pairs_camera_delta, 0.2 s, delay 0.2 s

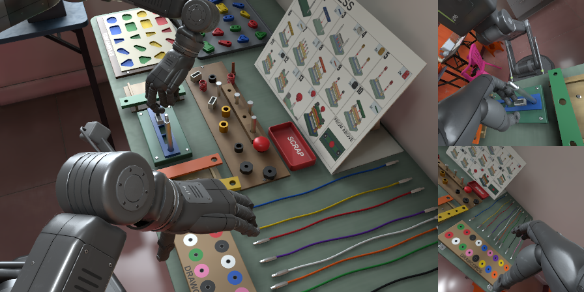R -23 121 616, 1 67 74, 86 -38 33, 96, tips 15 -12 123, 21 106 124, 4 106 125, -13 107 122, -28 104 102. L -127 -101 1053, -2 67 74, 72 -50 47, 19, tips 15 -30 124, 24 -64 126, 6 -64 125, -10 -39 65, -22 -39 59. Camera 784, -1 -67 -74

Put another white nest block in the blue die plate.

R: position x=+0 y=+0 z=+0 rotation rx=+0.0 ry=+0.0 rz=+0.0 | L: position x=+15 y=-10 z=+3 rotation rx=+0.1 ry=-11.5 rz=-13.1 grip=+1 thumb thumb_x=-1 thumb_y=+0 thumb_z=+0 index index_x=+0 index_y=+0 index_z=+0 middle middle_x=+0 middle_y=+0 middle_z=+0 ring ring_x=+0 ring_y=-1 ring_z=+1 little little_x=+1 little_y=+0 little_z=+0
